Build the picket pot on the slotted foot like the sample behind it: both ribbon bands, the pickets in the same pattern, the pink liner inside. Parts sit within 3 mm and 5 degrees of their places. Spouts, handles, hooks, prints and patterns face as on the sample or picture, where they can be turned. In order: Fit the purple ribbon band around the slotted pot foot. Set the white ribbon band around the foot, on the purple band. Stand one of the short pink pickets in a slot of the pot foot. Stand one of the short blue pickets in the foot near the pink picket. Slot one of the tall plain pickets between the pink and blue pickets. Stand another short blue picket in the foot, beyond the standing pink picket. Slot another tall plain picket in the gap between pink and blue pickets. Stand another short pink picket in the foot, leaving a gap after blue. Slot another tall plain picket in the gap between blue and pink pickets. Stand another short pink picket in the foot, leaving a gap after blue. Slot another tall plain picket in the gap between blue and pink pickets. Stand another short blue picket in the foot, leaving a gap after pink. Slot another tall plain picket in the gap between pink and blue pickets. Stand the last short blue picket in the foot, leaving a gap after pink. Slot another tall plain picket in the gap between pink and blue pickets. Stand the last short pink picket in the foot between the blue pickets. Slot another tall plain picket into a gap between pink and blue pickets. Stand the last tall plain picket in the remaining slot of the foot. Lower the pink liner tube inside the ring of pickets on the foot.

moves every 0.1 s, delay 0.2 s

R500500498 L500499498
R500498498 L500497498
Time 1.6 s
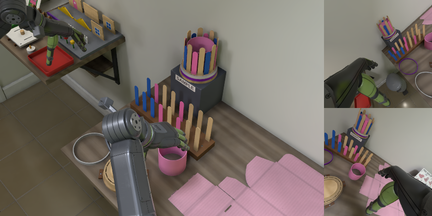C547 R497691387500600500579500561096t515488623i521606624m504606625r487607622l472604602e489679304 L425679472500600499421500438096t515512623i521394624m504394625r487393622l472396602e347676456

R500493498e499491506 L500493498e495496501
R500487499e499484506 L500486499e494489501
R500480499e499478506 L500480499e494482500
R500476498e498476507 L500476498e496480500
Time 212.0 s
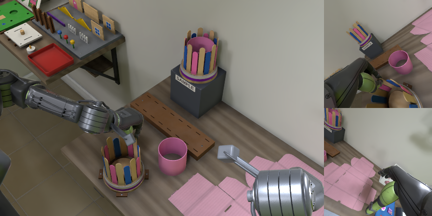C547 R554654329500600500571500571096t515488623i521606624m504606625r487607622l472604602e539649249 L478719421505600508438509422000t515461624i517450625m507455563r490458556l478458552e389674429

hold
hold
L498503501
L497503502
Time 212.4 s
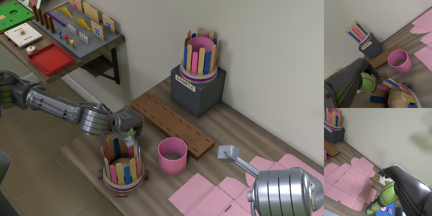C547 R554654329500600500571500571096t515488623i521606624m504606625r487607622l472604602e539649249 L479720421506600508438510422000t515461624i517449625m507455563r490457556l478458551e389675429

hold
hold
hold
L499504499
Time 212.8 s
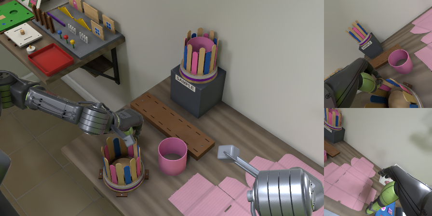C547 R554654329500600500571500571096t515488623i521606624m504606625r487607622l472604602e539649249 L478720422506600508438510422000t515461624i517449625m507455563r490457556l478458551e389674429

L500504498
hold
L500503499
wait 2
Lt502493498i501507498
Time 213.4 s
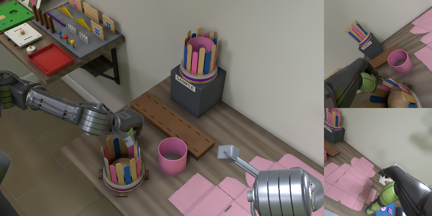C547 R554654329500600500571500571096t515488623i521606624m504606625r487607622l472604602e539649249 L478720421506600508438510422000t515461624i517449625m507455563r490457556l478458551e389675429

Lt501498499i501502499
Lt500501500i500499500
Lt500504500i500497500
Lt500504500i499493500
Lt500508500i497482500m500501505r500502504l501501504
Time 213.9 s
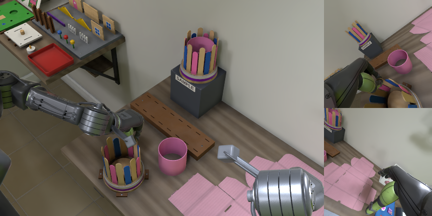C547 R554654329500600500571500571096t515488623i521606624m504606625r487607622l472604602e539649249 L478720421505600508438509422000t515463624i517450625m507455563r490457556l478458551e389675428

Li498485499m500501506r500501504l500501503
Lt500503500i499493499m500500505r500502507l501502506
Li500501500m500500502l500500503
Lm500500502r500500504l500500503
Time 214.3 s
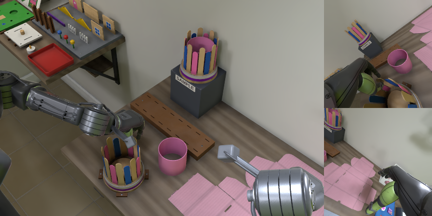C547 R554654329500600500571500571096t515488623i521606624m504606625r487607622l472604602e539649249 L478720421505600508438509422010t514471624i515435625m507456568r490459559l478459554e389675428

L499498500r500500502l500500502
L499489500m499500502r500500502
L501479499500501500500m499500502r500500502
L512474499500508500500m500500502r500500502l501500501
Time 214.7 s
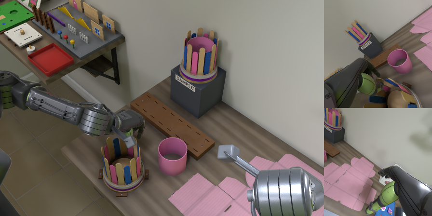C547 R554654329500600500571500571096t515488623i521606624m504606625r487607622l472604602e539649249 L478720421505600508438509422008t515470624i515437625m507456570r490459564l478460558e389674429

L526475498500516500500m500500502
L542484498499526501500m500500502
L555495497499534501500m500500502l500501501e527490499
L561499498499538501500m500500502
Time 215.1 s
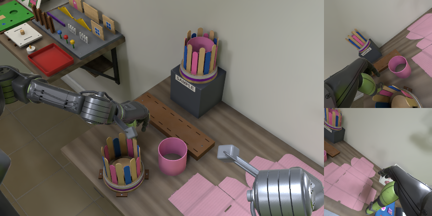C547 R554654329500600500571500571096t515488623i521606624m504606625r487607622l472604602e539649249 L486709421506600506426509433008t515470624i515437625m506456572r490459566l479460559e395669429

L560502498499538501500
L550513498499531500500
L536526498500522499500
L518533499500512499500
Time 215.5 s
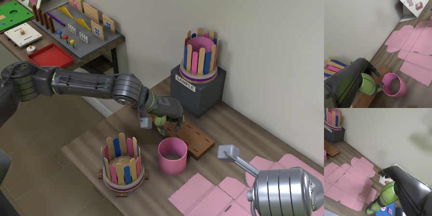C547 R554654329500600500571500571096t515488623i521606624m504606625r487607622l472604602e539649249 L511709420505600501402505480008t515470624i515437625m506456574r490460566l478461560e412667426

L505532500
L499525500
L498517499
L499508499
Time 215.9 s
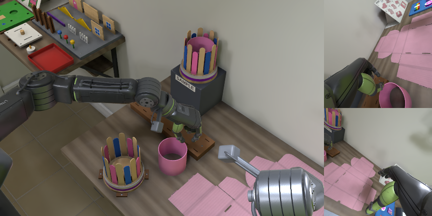C547 R554654329500600500571500571096t515488623i521606624m504606625r487607622l472604602e539649249 L518722420505600500400505495008t515470624i515437625m506456574r490460566l478461560e416673423

L499504500
hold
hold
L499501500
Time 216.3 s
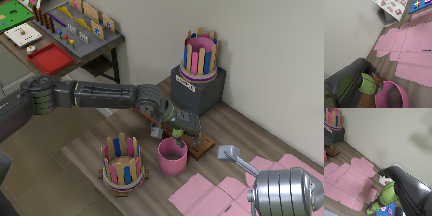C547 R554654329500600500571500571096t515488623i521606624m504606625r487607622l472604602e539649249 L518725420506600500400506495008t515470624i515437625m506456574r490460566l478461560e416674423

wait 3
L498508499t500496500i500505500
L497516499500500501500
L497519499i500505500
L498517499t500497500i500505500
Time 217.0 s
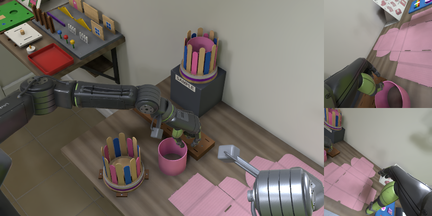C547 R554654329500600500571500571096t515488623i521606624m504606625r487607622l472604602e539649249 L518727420505600500400505495005t515468624i515439626m506456574r490460566l478461560e416676422

L499511499t500497500i500505500
L499505500t500497500i501505500
Lt500497500i501505499
Lt500496500
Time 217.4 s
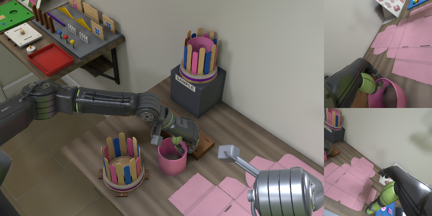C547 R554654329500600500571500571096t515488623i521606624m504606625r487607622l472604602e539649249 L518733419505600500400505495000t515464624i516445626m506456574r490460566l478461560e416678421

hold
L499500500t501500500i499500500
Lt501496498i501505498m500500499r500500499l501500499
Lt501492497i502509497m500500497r500500497l501500497
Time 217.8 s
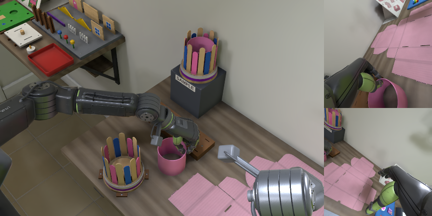C547 R554654329500600500571500571096t515488623i521606624m504606625r487607622l472604602e539649249 L518733420505600500400505495000t515462624i517448625m506456574r490460566l478461560e416678421

Lt501491497i502510496
Lm500500497r500500497l501499497
L499499500m500500497r500500497l501499497
L499490500i501508497m500500497e500492503
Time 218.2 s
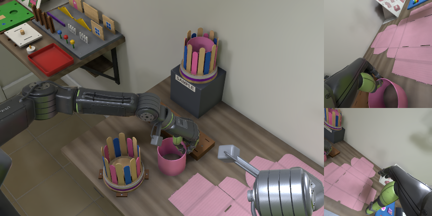C547 R554654329500600500571500571096t515488623i521606624m504606625r487607622l472604602e539649249 L518733420505600500400505495000t515461624i517450625m506456571r490460564l479461557e416678421

L499479500m500500497r500500497l500500498e499486505
L499464499t501491497m500500497r500500497l500500498
L499454499
L499447499m500500497r500499497l500499498
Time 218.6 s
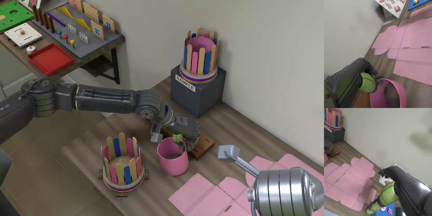C547 R554654329500600500571500571096t515488623i521606624m504606625r487607622l472604602e539649249 L518727420505600500400505495000t515461624i517450625m506456568r490460560l479460554e416673423

L498447499
L497447499
L494449499500501500500m500499498r500499499l500499499e500473504
L480458495500503500500e487476508
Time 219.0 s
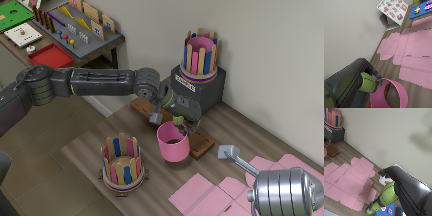C547 R554654329500600500571500571096t515488623i521606624m504606625r487607622l472604602e539649249 L518705420505600500400505495000t515461624i517450625m506456565r490459557l478459552e416663425

L465469491500505500500
L454485488500506501500r499499499
L449495486499506501500
L447502485499507501500
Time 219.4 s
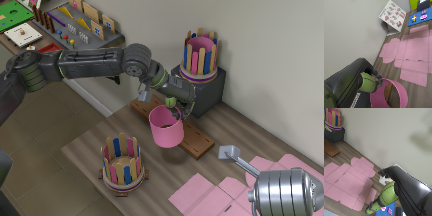C547 R554654329500600500571500571096t515488623i521606624m504606625r487607622l472604602e539649249 L508688417505600500400505500000t515461624i517450625m506455563r490458557l478458551e406657429

L447503485499507501500
L454502487499506501500
L462503489499505501500
L475504493499504501500
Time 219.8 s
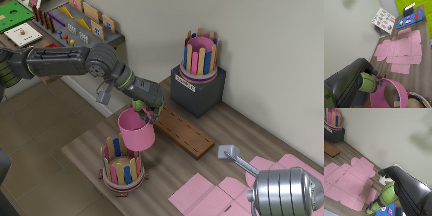C547 R554654329500600500571500571096t515488623i521606624m504606625r487607622l472604602e539649249 L486687411504600499401504509000t515461624i517450625m506455563r489458556l478458551e387658432

L486506496
L494505498
L498503499
hold
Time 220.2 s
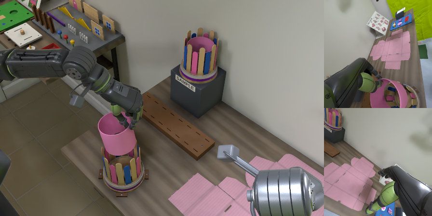C547 R554654329500600500571500571096t515488623i521606624m504606625r487607622l472604602e539649249 L477689408504600498401504513000t515461624i517450625m506455563r489458556l478458551e380659431

hold
hold
hold
hold
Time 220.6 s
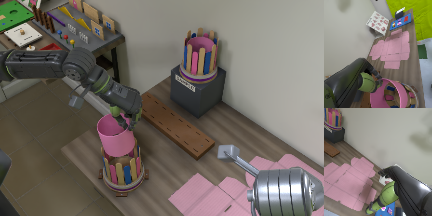C547 R554654329500600500571500571096t515488623i521606624m504606625r487607622l472604602e539649249 L477689408503600498401504513000t515461624i517450625m506455563r489458556l478458551e380659431

L501508499502503502500
L502517498504506504500e507500501
L502527498504506503500
L501532499502504502500
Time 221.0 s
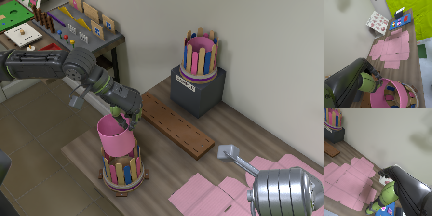C547 R554654329500600500571500571096t515488623i521606624m504606625r487607622l472604602e539649249 L477691408501600500401501516000t515461624i517450625m506455563r489458556l478458551e382659431

L500537500
L499538500
L499538499
L499536499
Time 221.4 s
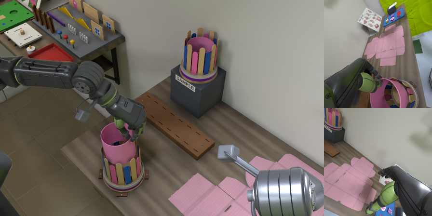C547 R554654329500600500571500571096t515488623i521606624m504606625r487607622l472604602e539649249 L478705408498600502402498521000t515461624i517450625m506455563r489458556l478458551e383665431

L499527500
L499519500
L499513500
L499511499
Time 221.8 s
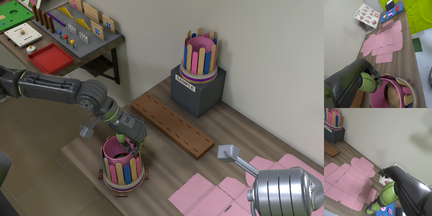C547 R554654329500600500571500571096t515488623i521606624m504606625r487607622l472604602e539649249 L478718408498600502402498521000t515461624i517450625m506455563r489458556l478458551e382670430

L499510499
L499509499
L499506500
hold
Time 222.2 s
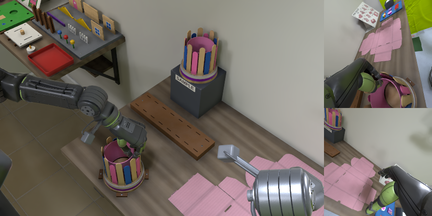C547 R554654329500600500571500571096t515488623i521606624m504606625r487607622l472604602e539649249 L478723407498600502402498521000t515461624i517450625m506455563r489458556l478458551e382672429

hold
hold
Lt500504500i500501500l501500500
Lt501503500i500501500
Lt502503499i500501500
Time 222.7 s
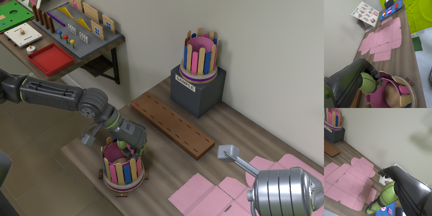C547 R554654329500600500571500571096t515488623i521606624m504606625r487607622l472604602e539649249 L478724408499600502402498521000t515461624i517450625m506455563r489458556l478458551e382673429

Lt502503500
Lt502504500
Lt499507501i500500499
Lt497507501
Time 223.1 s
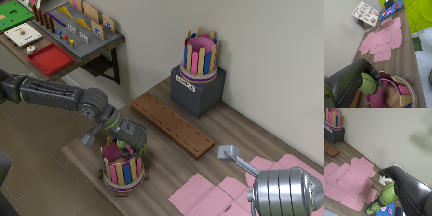C547 R554654329500600500571500571096t515488623i521606624m504606625r487607622l472604602e539649249 L478724408499600502402498521000t517466624i517450625m506455563r489458556l479458551e382673429

Lt497507500i500499500
hold
Lt499503500
Lt499501500
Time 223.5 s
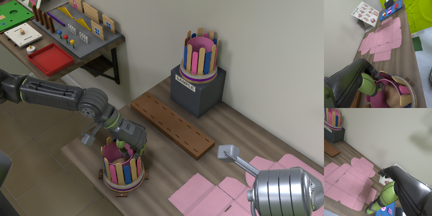C547 R554654329500600500571500571096t515488623i521606624m504606625r487607622l472604602e539649249 L478724408499600502402498521006t515474624i517450624m506455563r489458556l479458551e382673429

hold
L500500499
L500498499
L499495500
L499491500
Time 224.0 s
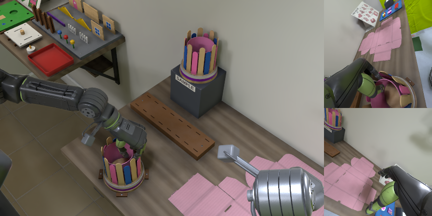C547 R554654329500600500571500571096t515488623i521606624m504606625r487607622l472604602e539649249 L478724408498600502402498521008t514476624i517449625m506455563r489458556l479458551e382673429

L498489500t500501500
L496493501e496492501
L494499502
L496504501t500501500
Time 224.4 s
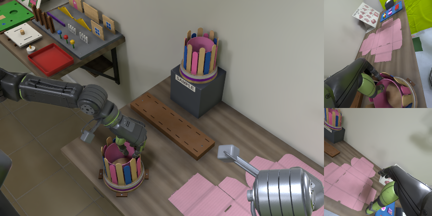C547 R554654329500600500571500571096t515488623i521606624m504606625r487607622l472604602e539649249 L477720408499600502402498521009t514476624i517449625m506455563r489458556l479458551e381670430

L498507500
L501505499
L503504498
L503504498
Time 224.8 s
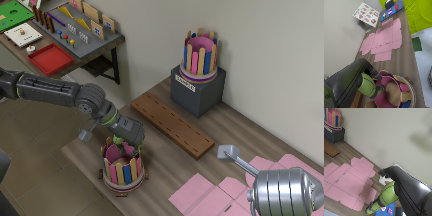C547 R554654329500600500571500571096t515488623i521606624m504606625r487607622l472604602e539649249 L476721408499600502402498521009t514477624i517449625m506455563r489458556l479458551e380670429

L501504499
L500503499
hold
hold
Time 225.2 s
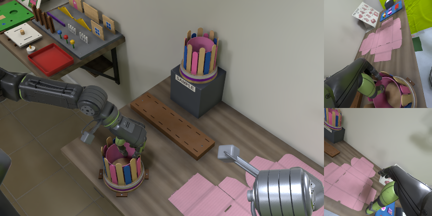C547 R554654329500600500571500571096t515488623i521606624m504606625r487607622l472604602e539649249 L478722408499600502402498521009t514477624i517450625m506455563r489458556l479458551e381671429

hold
L498494500
L498486500
L498477500
L498473500
